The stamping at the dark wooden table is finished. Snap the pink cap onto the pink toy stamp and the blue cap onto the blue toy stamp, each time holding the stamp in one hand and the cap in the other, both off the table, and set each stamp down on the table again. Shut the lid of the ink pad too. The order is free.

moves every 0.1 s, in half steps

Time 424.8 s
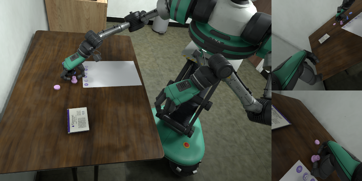C543 R450656423500600500411500454016t517525606i517569608m507543574r490540566l479539559e516613508 L548620362500600500597500523038t515480624i524427625m506427625r490460566l479461560e643616366

R503498499t500502500i500498500
Rt501506500i501494500
R502500501t501509501i501492501
Rt501504498i501495498m500500499r500500499l500500499
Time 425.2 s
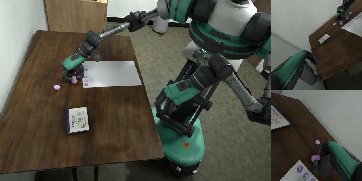C543 R450656423500600500411500454008t518530606i518563608m507543574r490540566l479539559e516613508 L548620362500600500597500523038t515480624i524427625m506427625r490460566l479461560e643616366

Rt500497500i500499500m500500501r501500500l500500501
Rt500500498i501495498m499500500r500500499l501500500
Rt501509496i502489495m500500498r500500498l500500498
Rt501517492i503483490m500500497r500500497l501500497
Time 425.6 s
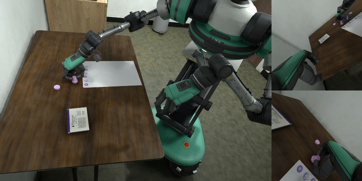C543 R450656423500600500411500454006t518531606i519560607m506543572r490540564l479539558e516613508 L548620362500600500597500523038t515480624i524427625m506427625r490460566l479461560e643616366

Ri503484491m500500497r500500497
Rt501515493m500500497r500500497l501501497
Rt500511495i501488494m500500497r500500497
Rt500506497i501491496m500500497r500500497l500500498
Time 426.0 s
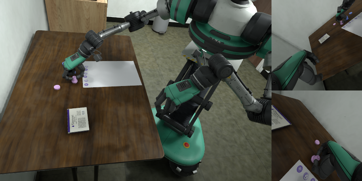C543 R450656423500600500411500454005t518532606i518560608m506543568r490540560l479540555e516613508 L548620362500600500597500523038t515480624i524427625m506427625r490460566l479461560e643616366

Rm500500497r500501497l500500498
R500496500m500500497l500500498
R500468500m500500497r500501498l500501498
R507438494500498500500t500507496i502490495
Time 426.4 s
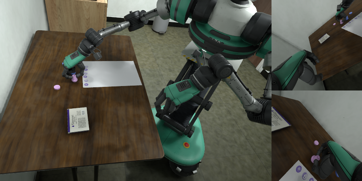C543 R450652423500600500411500454005t518532606i518560608m506543565r490541558l479540552e516612508 L548620362500600500597500523038t515480624i524427625m506427625r490460566l479461560e643616366

R534436477500490500500t500506496m500501498r499501498l500501499
R563456460500484500500l500501499
R586478448500478500500t500507496m500501499r500501499
R594492443500474500500i502489494m500501499r500502499
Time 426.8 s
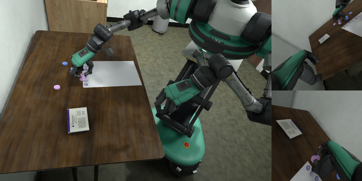C543 R464644415499600500418500443006t518532606i518560608m506544563r490542556l478542551e515611508 L548620362500600500597500523038t515480624i524427625m506427625r490460566l479461560e643616366

R598498440499474497500t500509495i502488493
R596498439499474497500t501510495i503487493
R595496441500474500500t500509495i502488493
R595498441500474500500t500507496i502489494
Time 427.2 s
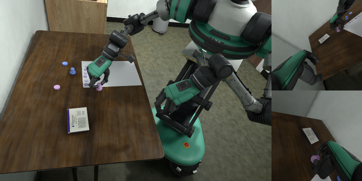C543 R484644402499600500430500428006t518532607i518560608m506545562r490543556l478542551e516615503 L548620362500600500597500523038t515480624i524427625m506427625r490460566l479461560e643616366

R598498440499474497500t500505497i501491495
R598498440499474497500t500504497i502492496
R597498442498474499500i501493496
R592502444500476500500
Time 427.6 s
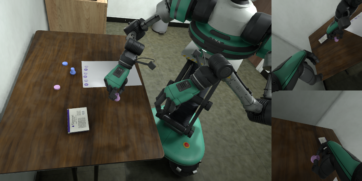C543 R505644389500600500445500416006t518532606i519560608m506545562r490543556l478542551e518620493 L548620362500600500597500523038t515480624i524427625m506427625r490460566l479461560e643616366

R570524458500482500500
R544546473498488499500
R520554489i501492495
R507548499
